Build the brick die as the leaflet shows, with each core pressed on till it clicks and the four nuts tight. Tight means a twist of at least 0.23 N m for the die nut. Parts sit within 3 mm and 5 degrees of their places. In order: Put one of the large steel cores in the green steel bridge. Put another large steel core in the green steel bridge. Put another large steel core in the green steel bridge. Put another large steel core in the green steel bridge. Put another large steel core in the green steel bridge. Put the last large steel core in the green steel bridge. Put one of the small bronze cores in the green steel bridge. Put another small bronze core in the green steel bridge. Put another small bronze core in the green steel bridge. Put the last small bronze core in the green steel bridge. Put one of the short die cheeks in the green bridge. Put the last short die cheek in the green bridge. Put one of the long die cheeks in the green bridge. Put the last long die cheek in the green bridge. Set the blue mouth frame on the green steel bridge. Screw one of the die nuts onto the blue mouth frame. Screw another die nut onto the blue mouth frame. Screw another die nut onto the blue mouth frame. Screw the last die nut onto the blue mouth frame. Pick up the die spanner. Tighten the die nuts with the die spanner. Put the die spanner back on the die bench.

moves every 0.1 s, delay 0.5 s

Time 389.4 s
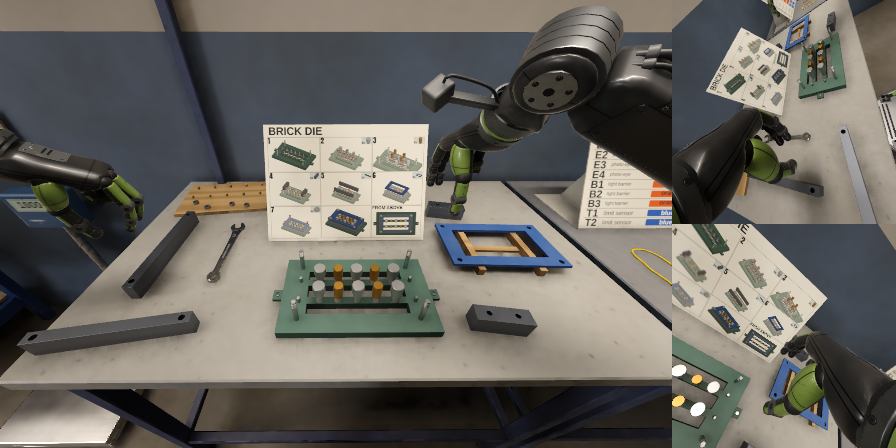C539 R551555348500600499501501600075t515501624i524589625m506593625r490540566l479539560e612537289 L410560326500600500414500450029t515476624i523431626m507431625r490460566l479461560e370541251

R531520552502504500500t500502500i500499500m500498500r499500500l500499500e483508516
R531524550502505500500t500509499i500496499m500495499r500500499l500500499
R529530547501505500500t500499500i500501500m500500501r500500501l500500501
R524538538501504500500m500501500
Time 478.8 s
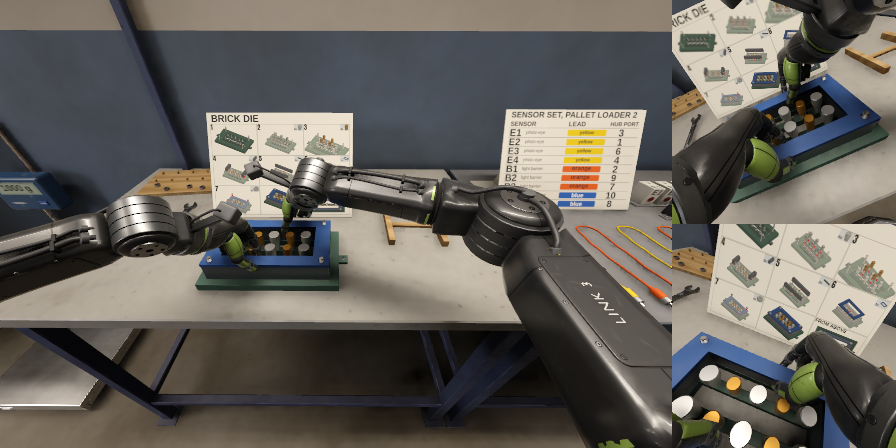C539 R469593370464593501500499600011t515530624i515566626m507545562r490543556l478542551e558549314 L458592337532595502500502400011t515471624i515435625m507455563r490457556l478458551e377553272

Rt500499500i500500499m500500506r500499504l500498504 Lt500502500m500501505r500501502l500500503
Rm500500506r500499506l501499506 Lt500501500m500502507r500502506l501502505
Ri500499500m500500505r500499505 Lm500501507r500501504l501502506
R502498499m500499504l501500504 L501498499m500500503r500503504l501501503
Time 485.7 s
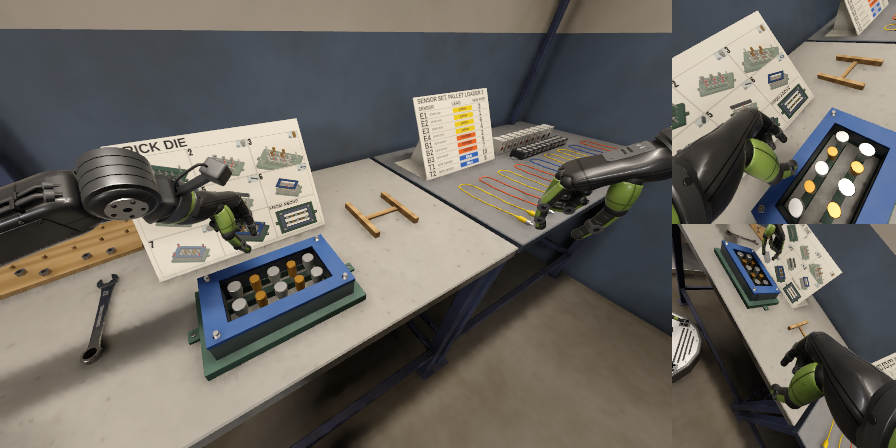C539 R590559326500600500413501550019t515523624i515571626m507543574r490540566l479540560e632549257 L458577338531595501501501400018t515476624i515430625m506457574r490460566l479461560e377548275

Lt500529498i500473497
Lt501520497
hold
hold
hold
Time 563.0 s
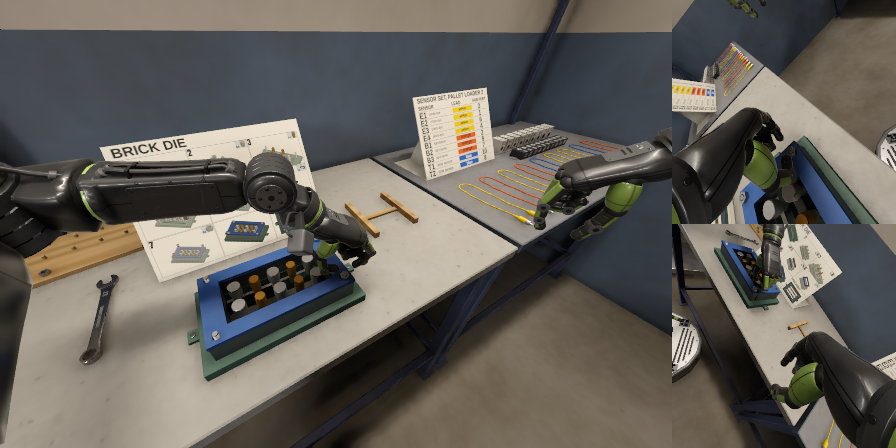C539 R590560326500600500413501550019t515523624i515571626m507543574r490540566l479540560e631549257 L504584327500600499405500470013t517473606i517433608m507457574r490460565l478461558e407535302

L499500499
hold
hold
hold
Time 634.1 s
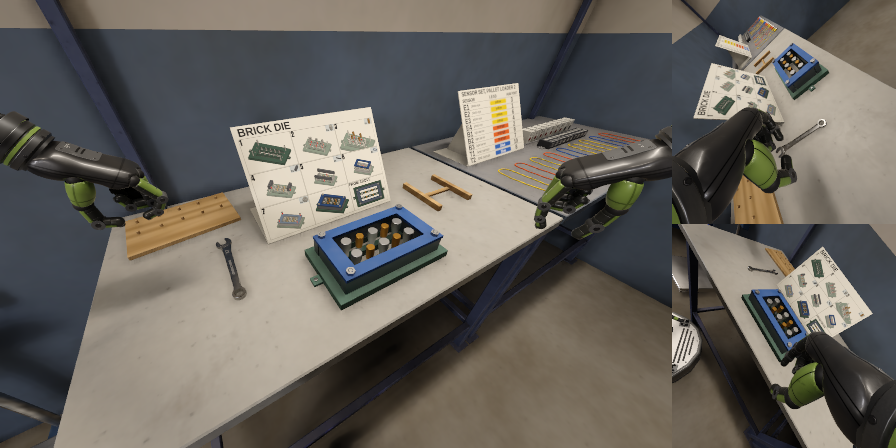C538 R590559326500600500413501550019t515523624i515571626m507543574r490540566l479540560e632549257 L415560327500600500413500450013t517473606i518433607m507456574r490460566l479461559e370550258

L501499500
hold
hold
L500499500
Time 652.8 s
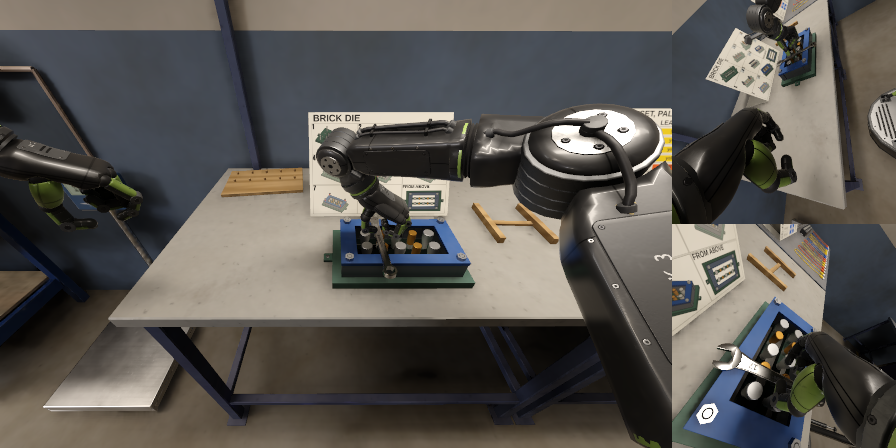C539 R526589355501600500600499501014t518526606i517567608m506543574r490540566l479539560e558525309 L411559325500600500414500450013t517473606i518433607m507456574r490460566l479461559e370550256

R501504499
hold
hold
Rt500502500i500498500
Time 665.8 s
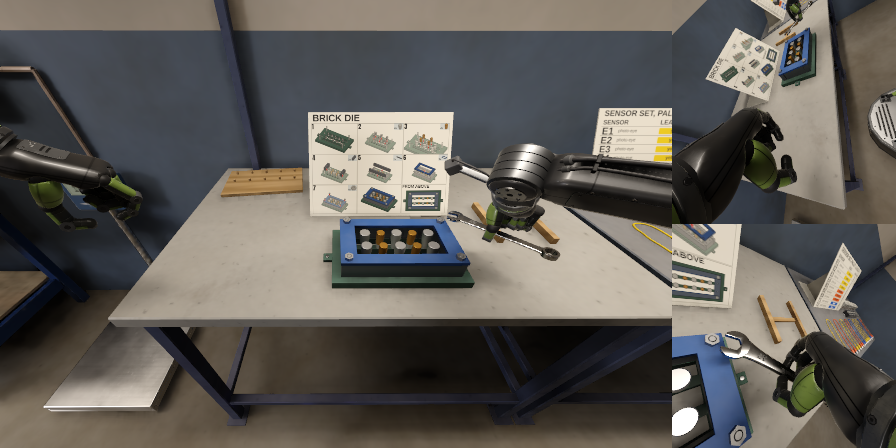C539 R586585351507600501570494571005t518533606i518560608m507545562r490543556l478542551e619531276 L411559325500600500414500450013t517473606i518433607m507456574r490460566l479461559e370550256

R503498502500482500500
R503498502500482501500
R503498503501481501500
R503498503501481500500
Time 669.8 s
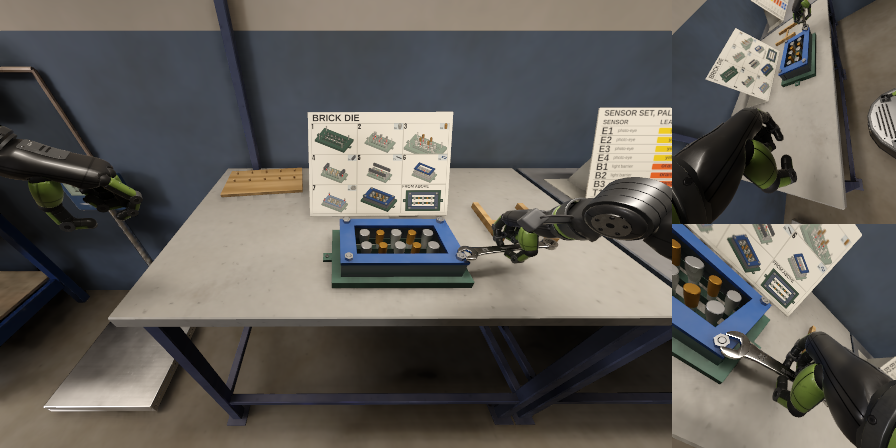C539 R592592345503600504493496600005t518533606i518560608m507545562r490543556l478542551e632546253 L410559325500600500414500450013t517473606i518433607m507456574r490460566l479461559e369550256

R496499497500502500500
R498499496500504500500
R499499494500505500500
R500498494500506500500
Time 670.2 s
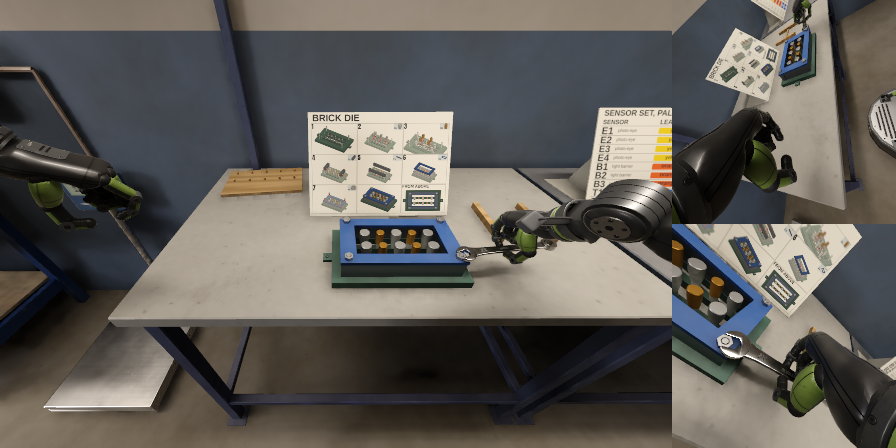C539 R590592344503600506493495600005t518533606i518560608m507545562r490543556l478542551e632547253 L410559325500600500414500450013t517473606i518433607m507456574r490460566l479461559e369550256

R500498494500507500500
R500499494500507500500
R500499494500507500500
R500499494500507500500
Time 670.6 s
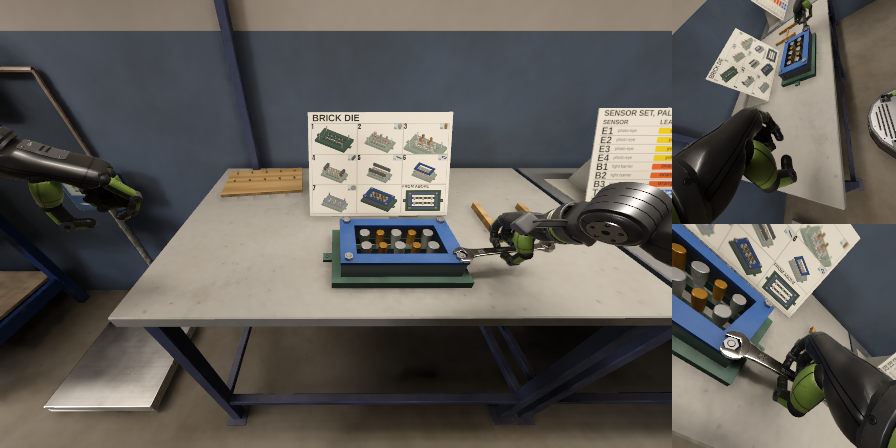C539 R589592343504600505497495600005t518533606i518560608m507545562r490543556l478542551e633547253 L410559325500600500414500450013t517473606i518433607m507456574r490460566l479461559e369550256

R500498494500507500500
R500499493500507500500
R500499493500506499500
R499499493500506499500
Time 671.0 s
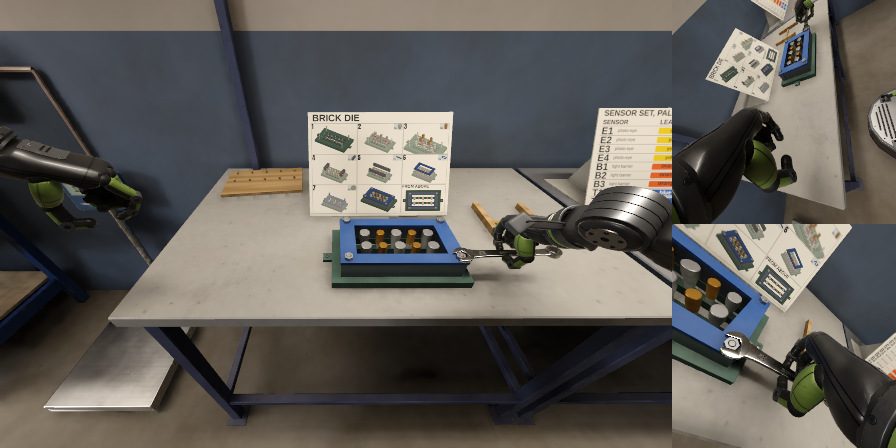C539 R589592341504600505507495600005t518533606i518560608m507545562r490543556l478542551e633547253 L410559325500600500414500450013t517473606i518433607m507456574r490460566l479461559e369550256

R499498494500507500500
R499498494500507500500
R499499493500507500500
R499499493500507500500
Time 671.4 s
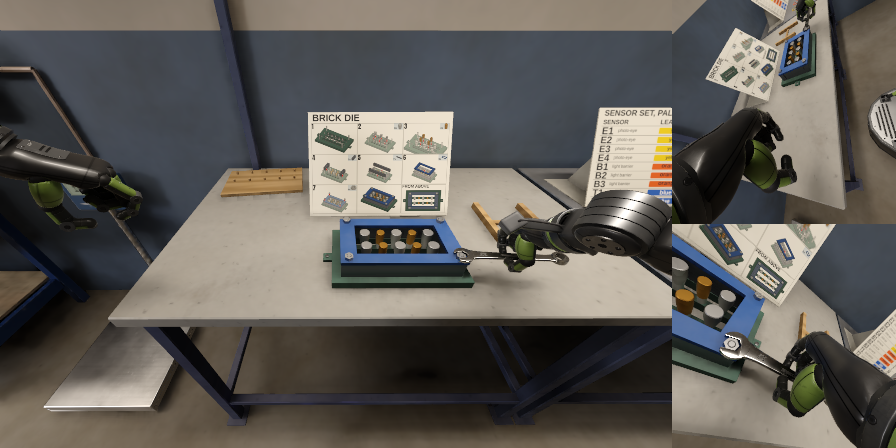C539 R589592338505600505518494598005t518533606i518560608m507545562r490543556l478542551e633547253 L410559325500600500414500450013t517473606i518433607m507456574r490460566l479461559e369550256

R499499493500506500500
R498499493500506500500
R498499493500507500500
R498499493500507500500
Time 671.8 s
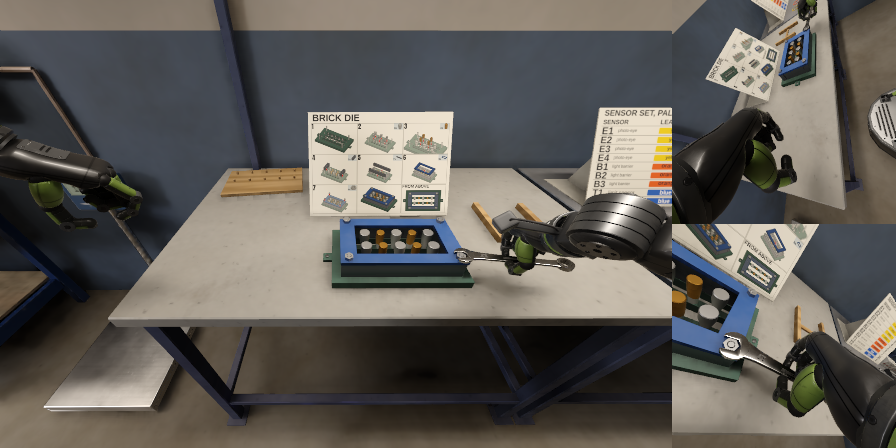C539 R589592336506600504528494596005t518533606i518560608m507545562r490543556l478542551e632546254 L410559325500600500414500450013t517473606i518433607m507456574r490460566l479461559e369550256

R498499493500507500500
R498499492500507500500
R497499492500506500500e498494504
R497499493499506500500e498493505
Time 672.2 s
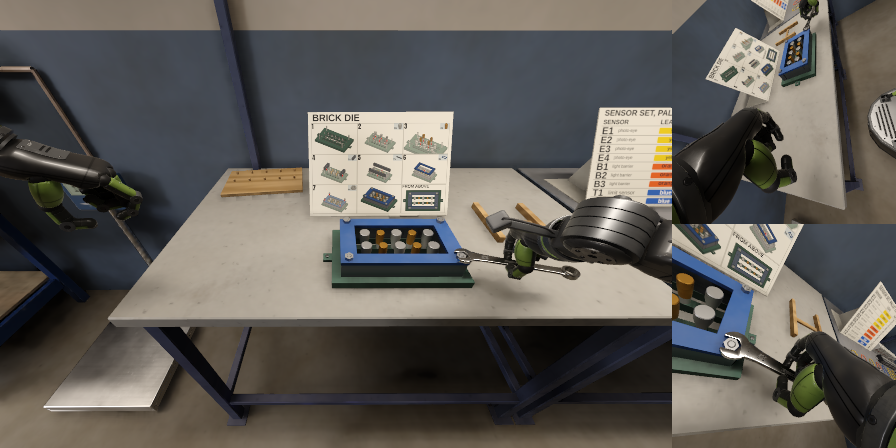C539 R588592334506600504537494593005t518533606i518560608m507545562r490543556l478542551e632545255 L410559325500600500414500450013t517473606i518433607m507456574r490460566l479461559e369550256

R501498500500498500500e501504499
Re502506496
hold
hold
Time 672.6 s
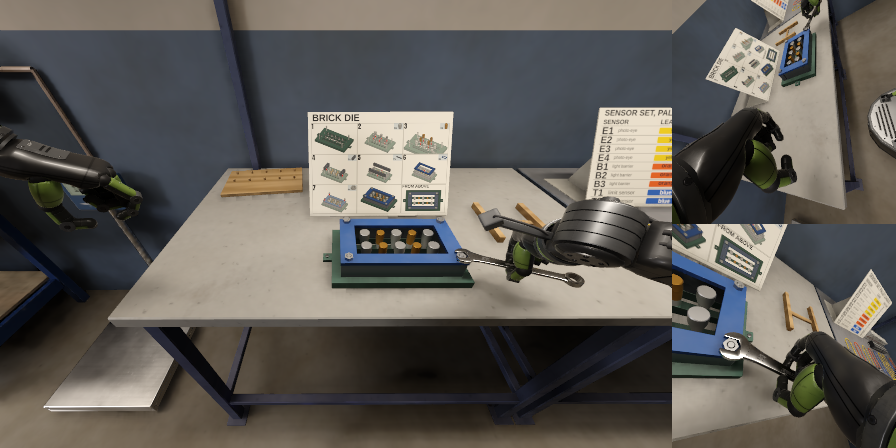C539 R587592332506600503547494588005t518533606i518560608m507545562r490543556l478542551e631544257 L410559325500600500414500450013t517473606i518433607m507456574r490460566l479461559e369550256

hold
hold
R502499502500498500500
R504499503500496500500
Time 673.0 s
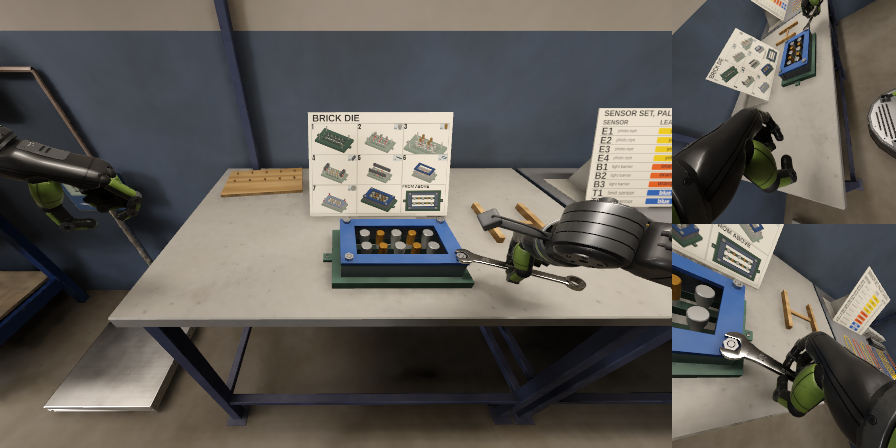C539 R587592332506600503546494588005t518533606i518560608m507545562r490543556l478542551e631545257 L410559325500600500414500450013t517473606i518433607m507456574r490460566l479461559e369550256

R506499501500496500500
R507499499
R508499499
R510498498
R510496498
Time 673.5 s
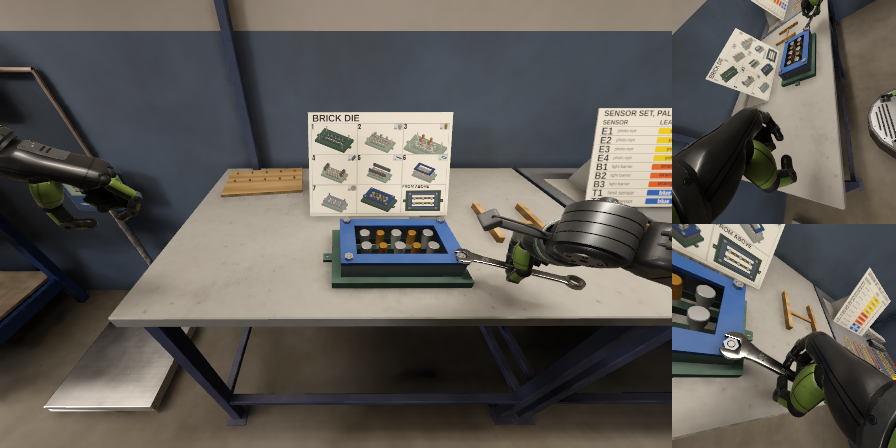C539 R588592332506600503544494589005t518533606i518560608m507545562r490543556l478542551e632545256 L410559325500600500414500450013t517473606i518433607m507456574r490460566l479461559e369550256

R509493498
R505488499
R499483500
R487480505500494500500
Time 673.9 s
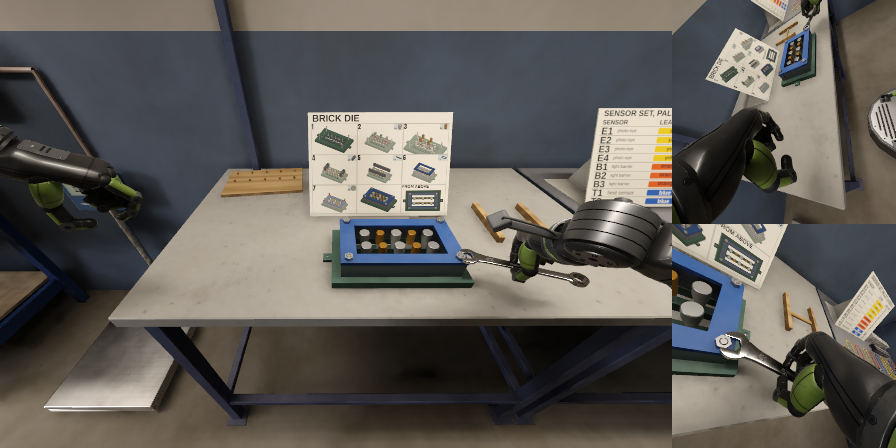C539 R591592332506600503542494591005t518533606i518560608m507545562r490543556l478542551e633547253 L410559325500600500414500450013t517473606i518433607m507456574r490460566l479461559e369550256

R476479509500488500500
R467484513500484500500
R462491516500483500500e490483524
R460496517500482500500e489482524
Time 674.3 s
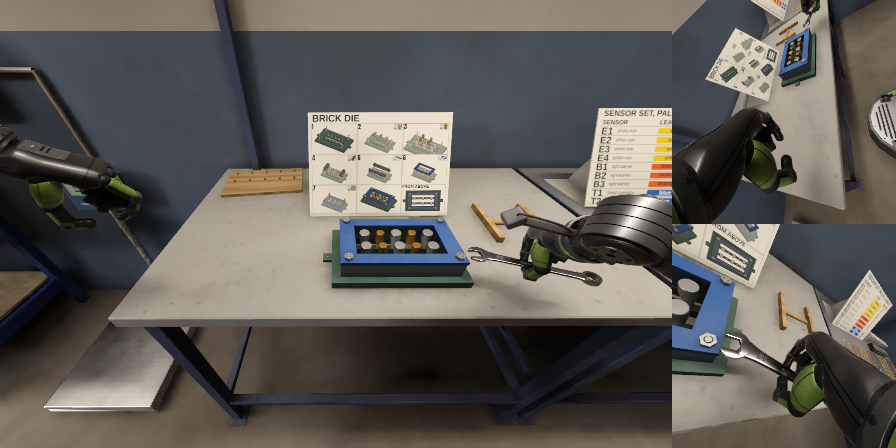C538 R594589332506600503542494590005t518533606i518560608m507545562r490543556l478542551e633547251 L410559326500600500414500450013t517473606i518433607m507456574r490460566l479461559e369550256

R459498517500482500500
R459499516500482501500
R460499516500482501500
R460499516501481501500
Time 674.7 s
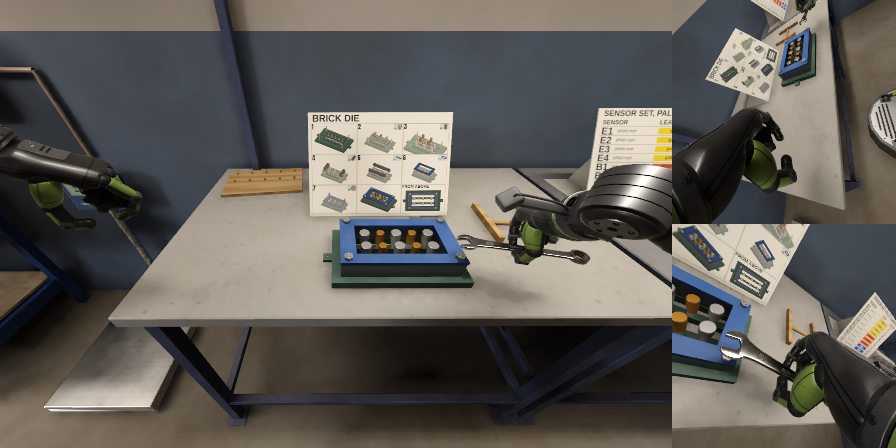C538 R583581337505600504525494597005t518533606i518560608m507545562r490543556l478542551e630541260 L410559325500600500414500450013t517473606i518433607m507456574r490460566l479461559e369550256

R460499516501482501500e482491525
R460499516501482500500e480491526
R460499517500482500500e479493526
R460501516500482501500
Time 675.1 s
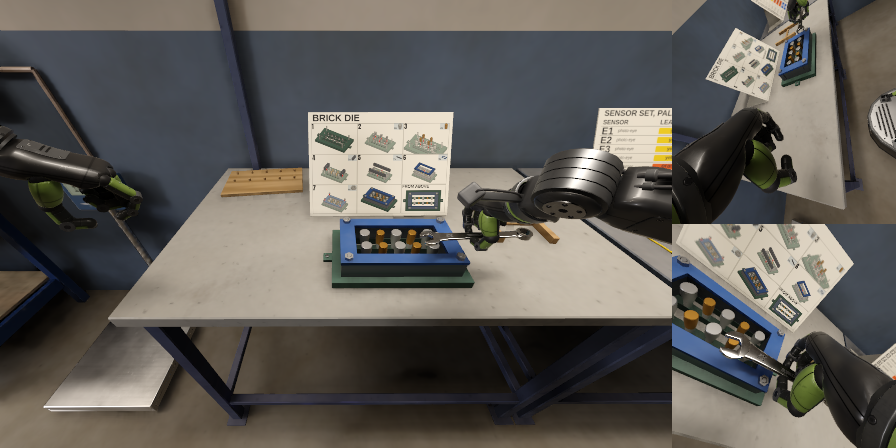C539 R565581344504600505497495600005t518533606i518560608m507545562r490543556l478542551e624535272 L411559325500600500414500450013t517473606i518433607m507456574r490460566l479461559e370550256

R463504515501483501500
R471510512501486501500
R480515508500491501500
R490515504500496501500
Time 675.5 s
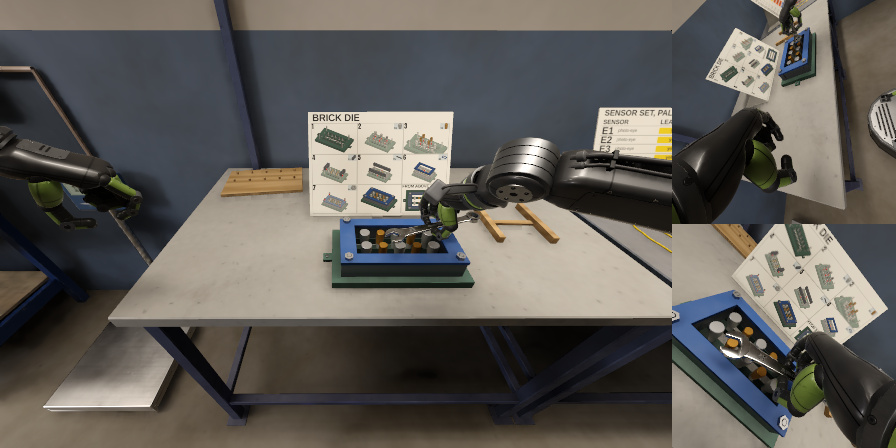C539 R547581352503600506470495595005t518533606i518560608m507545562r490543556l478542551e615531283 L411559325500600500414500450013t517473606i518433607m507456574r490460566l479461559e370550256

R498511500
R502506498
hold
hold
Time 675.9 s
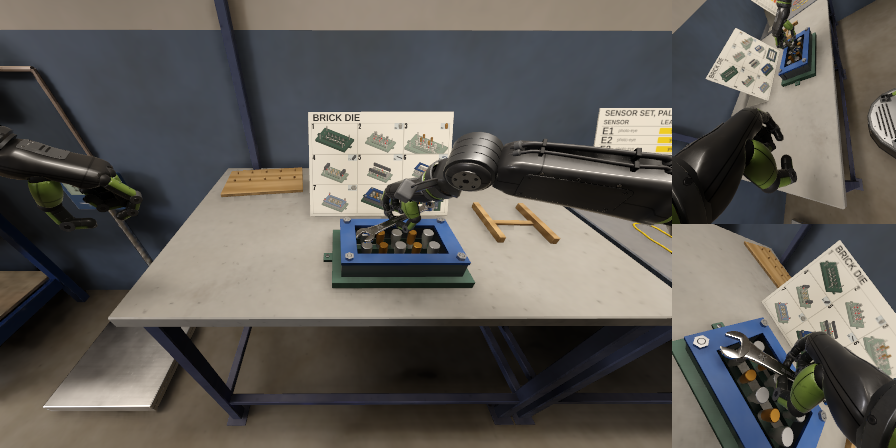C539 R532585358501600506449495586005t518533606i518560608m507545562r490543556l478542551e607533292 L411559325500600500414500450013t517473606i518433607m507456574r490460566l479461559e370550256

hold
hold
hold
R502499499
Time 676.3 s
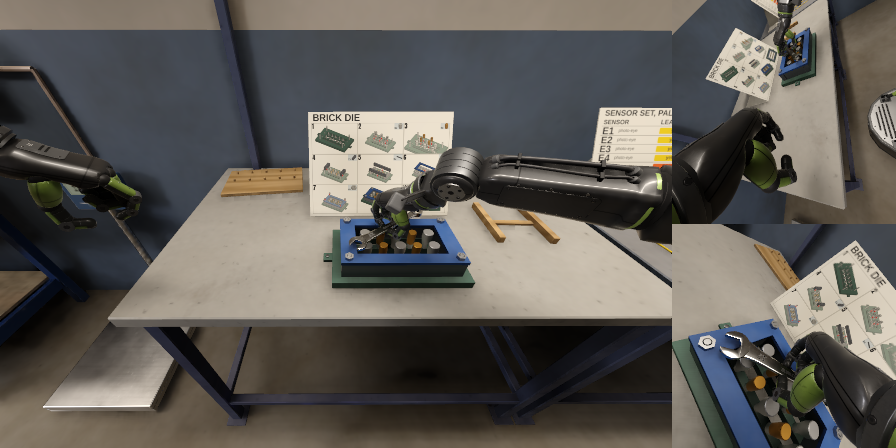C539 R530589359500600507447495585005t518533606i518560608m507545562r490543556l478542551e607535293 L411559325500600500414500450013t517473606i518433607m507456574r490460566l479461559e370550256

hold
hold
hold
R504500493500506500500
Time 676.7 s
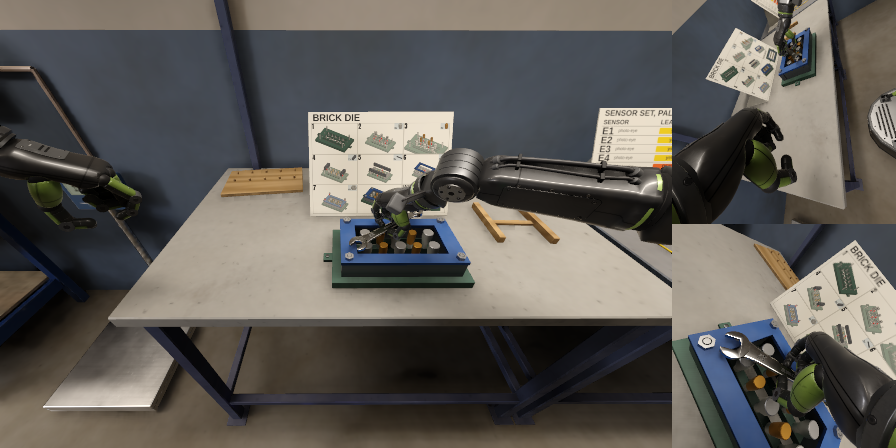C539 R530589359500600507447495585005t518533606i518560608m507545562r490543556l478542551e607535293 L411559325500600500414500450013t517473606i518433607m507456574r490460566l479461559e370550256

R507501487500513500500e503493495
R508501485499516500500
R508501484499516500500
R508502484499516500500
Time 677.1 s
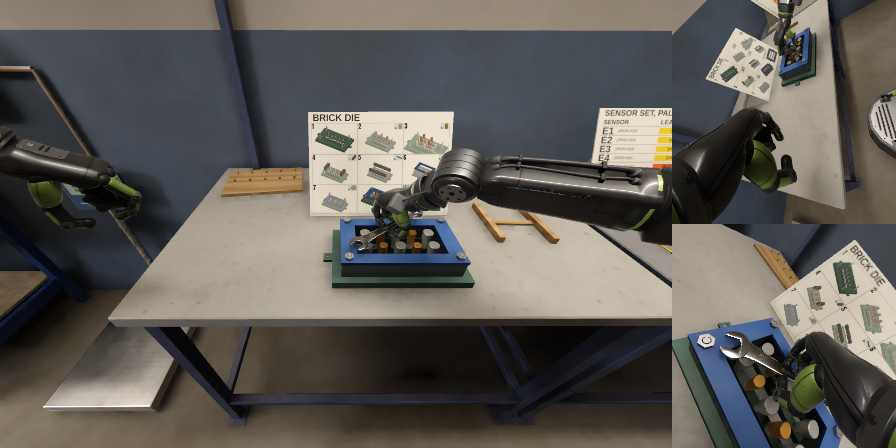C539 R530589359500600507447495585005t518533606i518560608m507545562r490543556l478542551e607535293 L411559325500600500414500450013t517473606i518433607m507456574r490460566l479461559e370550256

R507501486499515500500
R503502490499509500500
R499503495
R497502497
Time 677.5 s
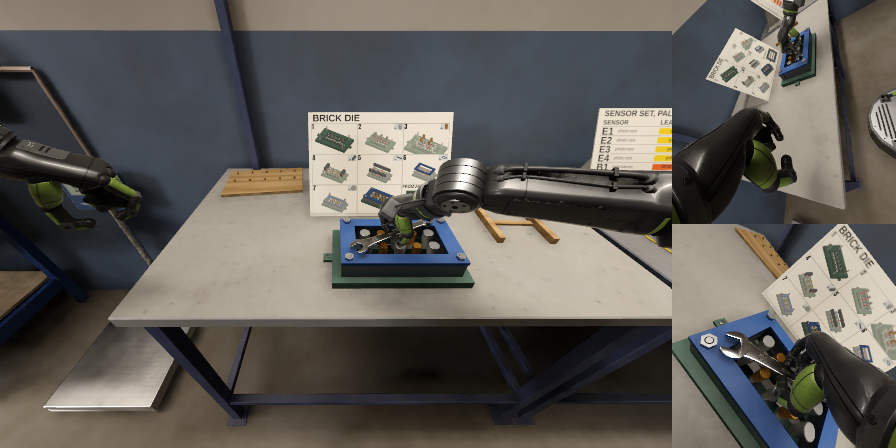C539 R533591353501600505467495594005t518533606i518560608m507545562r490543556l478542551e608533291 L411559325500600500414500450013t517473606i518433607m507456574r490460566l479461559e370550256

R496500496
R496498496
R496498497
R498498498
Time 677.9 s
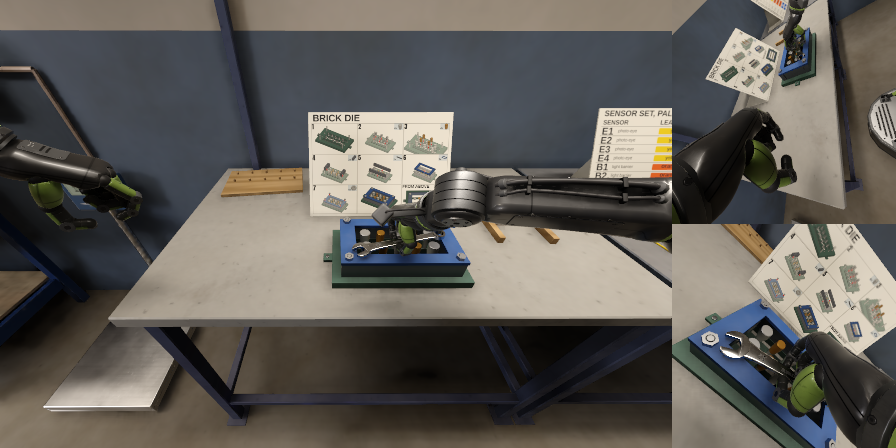C539 R534592349502600504480496598005t518533606i518560608m507545562r490543556l478542551e608533291 L411559325500600500414500450013t517473606i518433607m507456574r490460566l479461559e370550256

hold
hold
R500499498501501500500
R498499497502501499500
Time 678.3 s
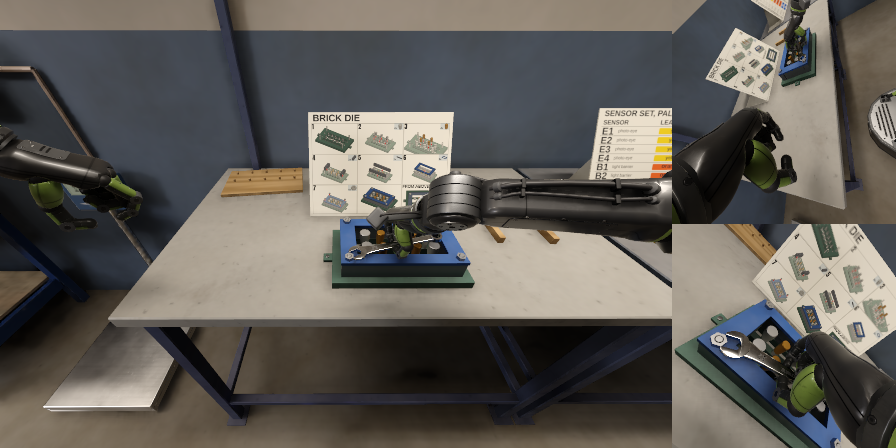C539 R532592348502600504480496598005t518533606i518560608m507545562r490543556l478542551e607533292 L411559325500600500414500450013t517473606i518433607m507456574r490460566l479461559e370550256

R496499496
R495498496501500500500
R496498496501501500500
R499499495500503500500
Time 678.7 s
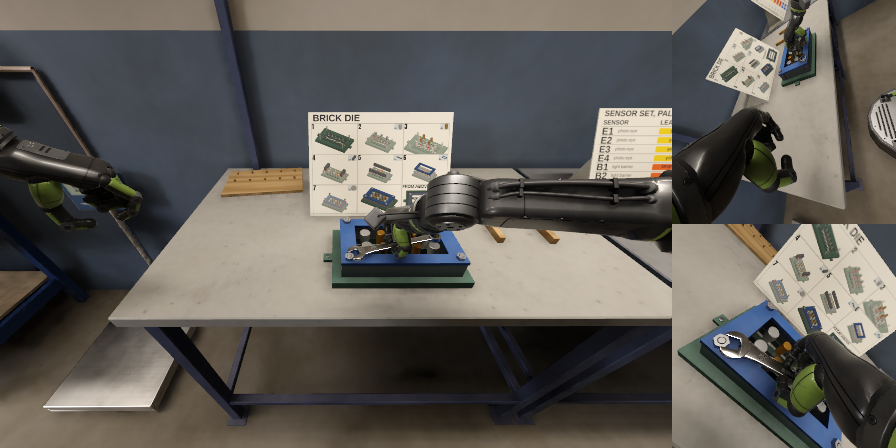C539 R532592348502600505481496598005t518533606i518560608m507545562r490543556l478542551e607533292 L411559325500600500414500450013t517473606i518433607m507456574r490460566l479461559e370550256

R500499495500505500500
R501499494500506500500e496494501
R502499494500506500500
R502498494500507500500
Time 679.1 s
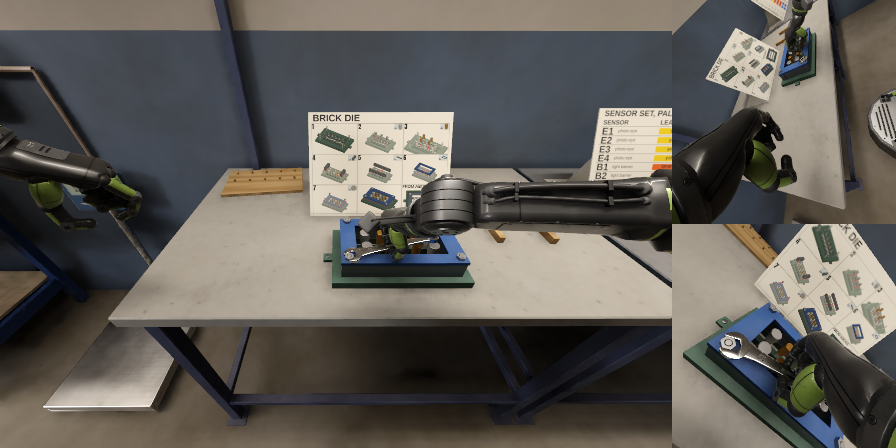C539 R530592347503600506481494598005t518533606i518560608m507545562r490543556l478542551e605532293 L411559325500600500414500450013t517473606i518433607m507456574r490460566l479461559e370550256

R502498494500507500500
R502499493500507500500
R501499493500507500500
R501498494500507500500
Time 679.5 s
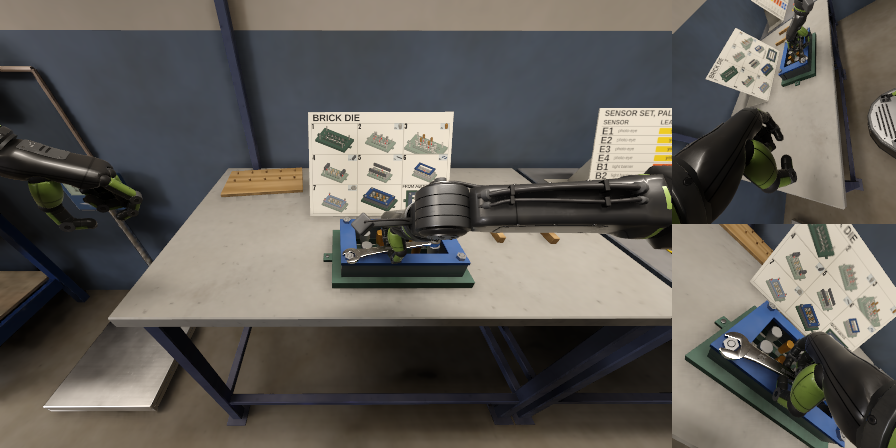C539 R530592344504600506490494599005t518533606i518560608m507545562r490543556l478542551e603530294 L411559325500600500414500450013t517473606i518433607m507456574r490460566l479461559e370550256

R501498494500507500500
R501499494500507500500
R501499493500506500500
R501499493500506500500
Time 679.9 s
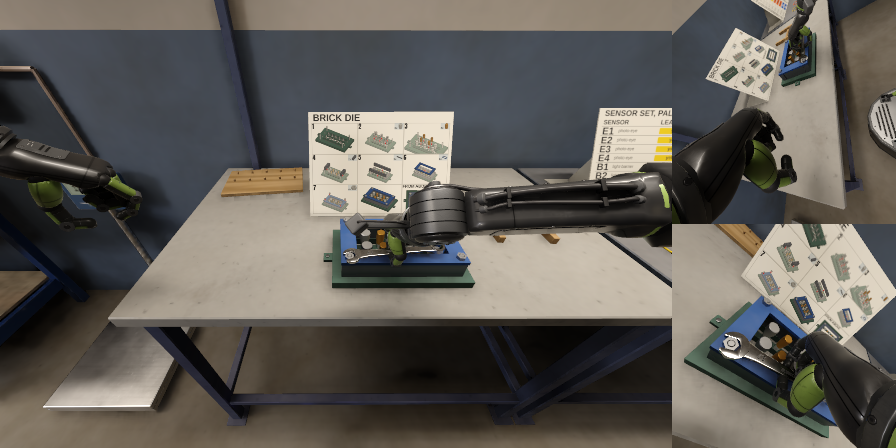C539 R530592342504600506501494600005t518533606i518560608m507545562r490543556l478542551e602529295 L411559325500600500414500450013t517473606i518433607m507456574r490460566l479461559e370550256

R501499493500507500500
R500499493500507500500
R500499493500507500500
R500499493500507500500
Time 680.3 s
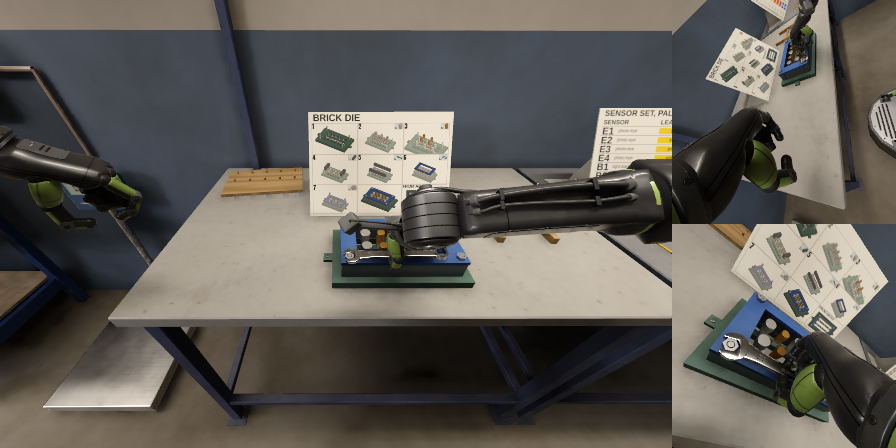C539 R530592340505600505511494599005t518533606i518560608m507545562r490543556l478542551e599528296 L411559325500600500414500450013t517473606i518433607m507456574r490460566l479461559e370550256

R500499494500507500500
R500499494500507500500
R500498493500507500500
R499498493500506500500
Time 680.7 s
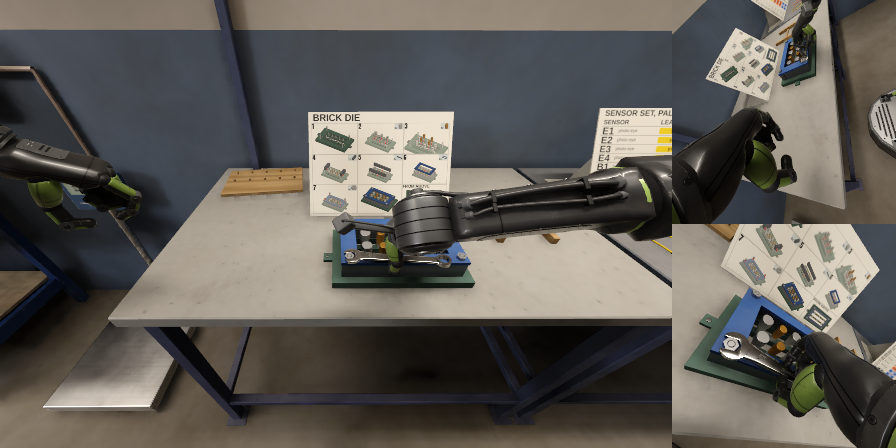C539 R530592337505600505521495598005t518533606i518560608m507545562r490543556l478542551e597527298 L411559325500600500414500450013t517473606i518433607m507456574r490460566l479461559e370550256

R499498493500506500500e491495503
R499499493500507500500e491495503
R499499493500507500500e491497504
R499499493500507500500e491498504
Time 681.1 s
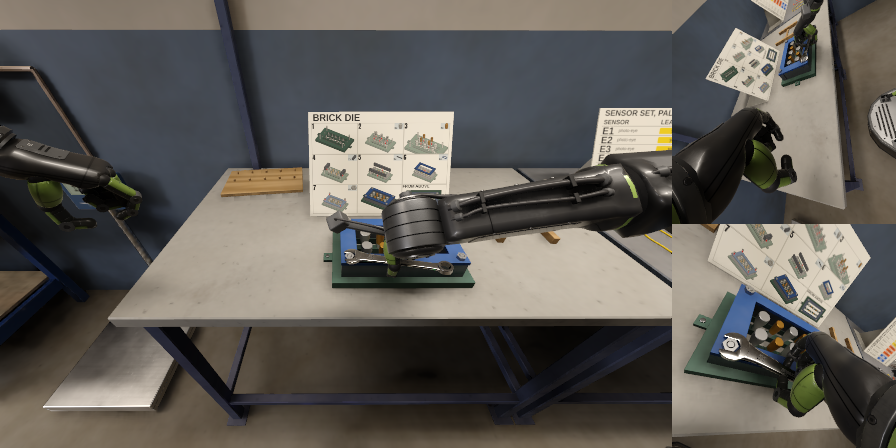C539 R530592335506600504532495595005t518533606i518560608m507545562r490543556l478542551e594527299 L411559325500600500414500450013t517473606i518433607m507456574r490460566l479461559e370550256

R498498493500506500500
R498499493500506500500
R498499493500507500500
R501498499500500500500
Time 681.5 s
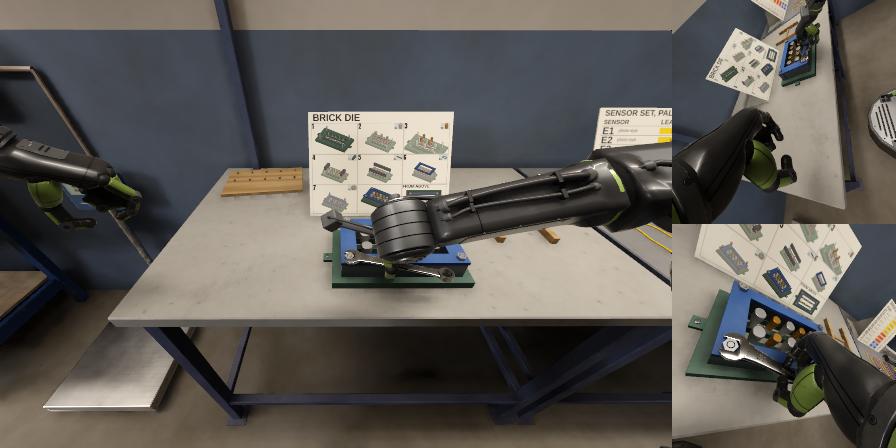C539 R529592333506600503541495591005t518533606i518560608m507545562r490543556l478542551e590525301 L411559325500600500414500450013t517473606i518433607m507456574r490460566l479461559e370550256

R502498501
hold
hold
hold
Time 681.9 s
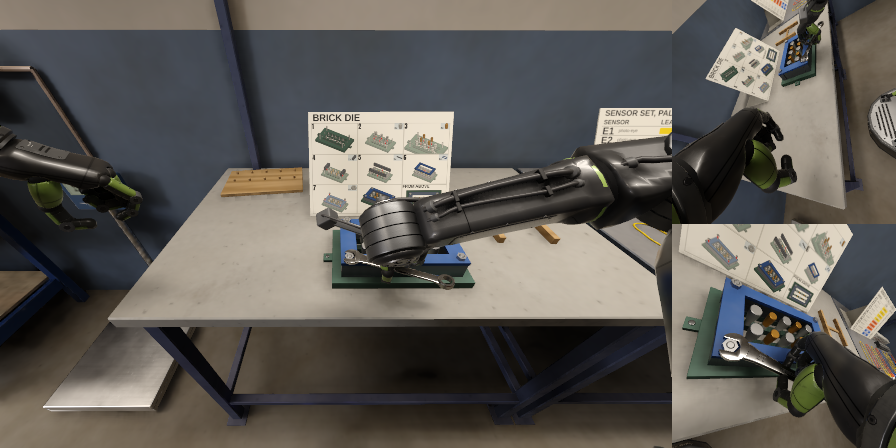C539 R528592331506600503550495586005t518533606i518560608m507545562r490543556l478542551e586525302 L411559325500600500414500450013t517473606i518433607m507456574r490460566l479461559e370550256

hold
R502499500501497500500
R503499500501495501500
R506499500
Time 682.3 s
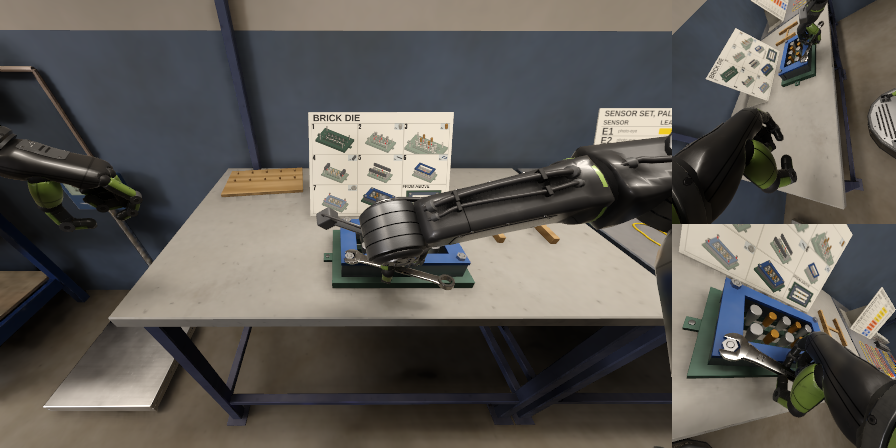C539 R529592331506600503548495588005t518533606i518560608m507545562r490543556l478542551e587525302 L411559325500600500414500450013t517473606i518433607m507456574r490460566l479461559e370550256

R508499499
R510499498
R511497497
R510495497
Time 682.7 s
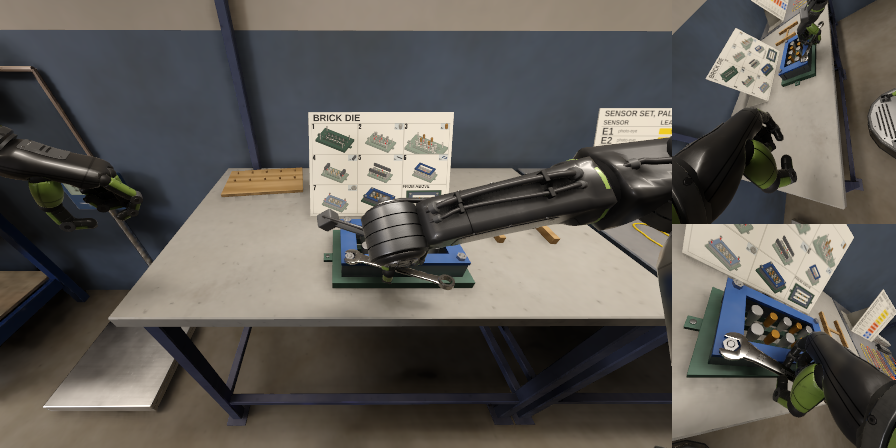C539 R529592332506600504544494589005t518533606i518560608m507545562r490543556l478542551e589525301 L411559325500600500414500450013t517473606i518433607m507456574r490460566l479461559e370550256

R509493498
R506489499
R503484501500499500500
R501479513500495500500
